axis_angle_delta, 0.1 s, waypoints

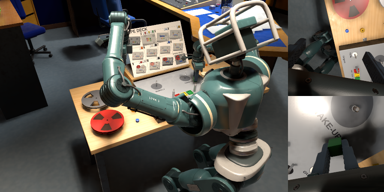R 384 -254 97, 0 -1 -100, 76 -64 0, 23. L 369 299 374, 0 0 -100, 76 -65 -1, 110. Base. Camera -332 768 838, 62 -52 -59, -65 -76 -2

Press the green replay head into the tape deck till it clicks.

right position: -4.0 8.3 6.7; rotation: 0.00 -0.02 1.00 16.6; gripper: 0.0
left position: 0.0 0.0 0.0; rotation: 0.04 -0.89 -0.44 0.4
base: 0.0 0.0 0.0
